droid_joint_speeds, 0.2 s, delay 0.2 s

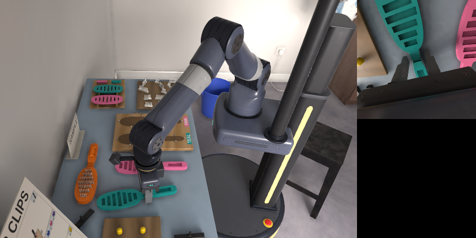R joints -60 58 57 0 65 36, 354 506 15, 0 0 -100, 40 -92 0, 36. Torso joints 432. Base. Camera 237 1003 717, 7 -77 -63, -99 -15 8

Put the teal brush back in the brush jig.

[0.00, 0.00, 0.00, 0.00, 0.00, 0.00, 1.00, 0.000, 0.000, 0.000, 0.00]
